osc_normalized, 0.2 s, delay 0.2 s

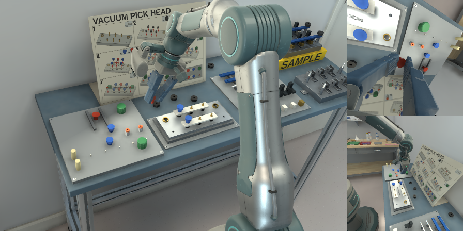R 594 -41 95, 3 33 -94, 6 94 33, 16. Camera -151 403 824, 60 -44 -67, -51 -86 11

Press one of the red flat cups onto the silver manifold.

[-0.078, -0.242, -0.019, 0.003, 0.004, 0.006, 0.70]
